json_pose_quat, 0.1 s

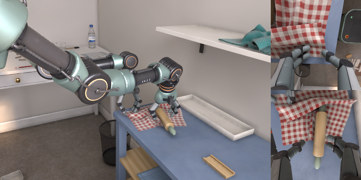R 648 -27 55, 17 28 -94, 98 -14 14, 59, tips 0 -38 146, 12 38 147, -12 37 147. L 570 129 17, 1 -7 -100, -100 0 -1, 30, tips 0 24 145, 12 -23 147, -12 -23 146. Base. Camera 121 -727 529, 45 80 -39, 88 -47 3
{"right": {"position": [0.648, -0.027, 0.055], "rotation": [0.049, -0.737, -0.654, -0.162], "gripper": 0.059, "thumb": [0.000, -0.038, 0.146], "index": [0.012, 0.038, 0.147], "middle": [-0.012, 0.037, 0.147]}, "left": {"position": [0.570, 0.129, 0.017], "rotation": [0.020, 0.706, -0.708, 0.028], "gripper": 0.030, "thumb": [0.000, 0.024, 0.145], "index": [0.012, -0.023, 0.147], "middle": [-0.012, -0.023, 0.146]}, "base": [0.000, 0.000, 0.000]}

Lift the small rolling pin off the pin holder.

{"right": {"position": [0.648, -0.035, 0.054], "rotation": [0.033, -0.762, -0.629, -0.149], "gripper": 0.058, "index": [0.012, 0.037, 0.147]}, "left": {"position": [0.570, 0.129, 0.016], "rotation": [0.020, 0.706, -0.708, 0.029], "gripper": 0.032, "index": [0.012, -0.024, 0.147], "middle": [-0.012, -0.025, 0.147]}}
